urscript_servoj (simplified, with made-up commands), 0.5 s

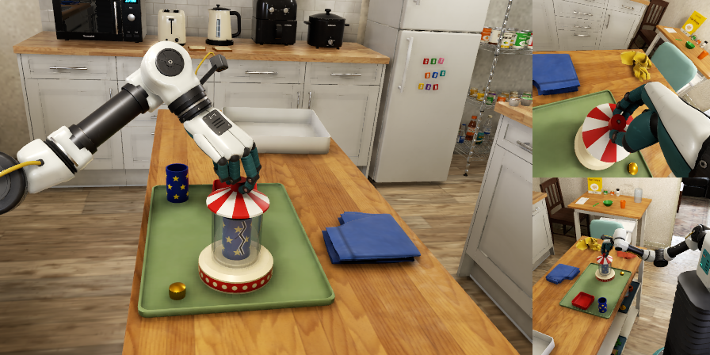R joints 27 29 94 -3 -96 72, 520 -488 197, 25 7 -97, 24 -97 0, 20, tips 15 26 124, 24 61 125, 6 61 125, -10 40 62, -21 40 56. Torso joints 416. Base. Camera 83 -1068 535, 59 69 -41, 77 -63 6
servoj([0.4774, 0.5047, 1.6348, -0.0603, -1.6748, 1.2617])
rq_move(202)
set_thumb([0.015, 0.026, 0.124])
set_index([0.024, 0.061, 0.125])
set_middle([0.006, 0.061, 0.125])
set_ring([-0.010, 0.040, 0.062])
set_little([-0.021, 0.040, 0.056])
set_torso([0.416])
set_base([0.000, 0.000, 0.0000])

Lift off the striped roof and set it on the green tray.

servoj([0.6101, 0.5080, 1.7163, -0.0228, -1.8325, 1.1179])
rq_move(242)
set_thumb([0.016, 0.041, 0.121])
set_index([0.023, 0.054, 0.123])
set_middle([0.006, 0.054, 0.123])
set_ring([-0.010, 0.040, 0.058])
set_little([-0.021, 0.040, 0.053])
